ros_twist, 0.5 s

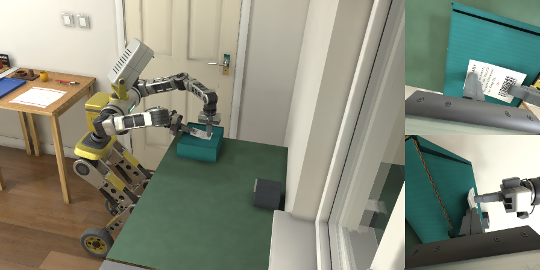R 441 10 100, 97 -1 -24, 24 0 97, 0. L 533 8 97, 2 0 -100, -100 1 -2, 0. Base. Camera 793 -1731 1124, -14 85 -51, 98 19 5

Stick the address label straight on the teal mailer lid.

right_twist: {linear: {x: -0.002, y: 0.000, z: 0.009}, angular: {x: 0.00, y: 0.02, z: 0.00}}
right_gripper: {position: 0.015}
left_twist: {linear: {x: 0.000, y: 0.000, z: 0.000}, angular: {x: 0.00, y: 0.00, z: 0.00}}
left_gripper: {position: 0.000}
cmd_vel: {linear: {x: 0.000, y: 0.000}, angular: {z: 0.000}}
